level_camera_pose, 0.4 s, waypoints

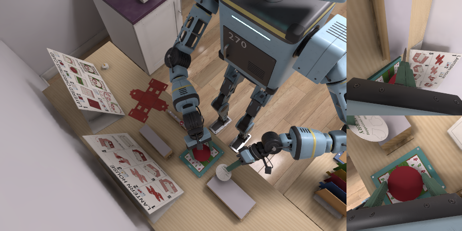R 25 1122 319, 18 90 -40, -91 -1 -41, 85. L 141 1072 229, -75 55 -35, -50 -83 -24, 0. Camera 1974, -9 91 42, 100 10 0
R506780330518590460409499459085 L535768307425555465450417476000

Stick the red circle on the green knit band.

R506783329518590459409499459083 L535768307425555464450417476000
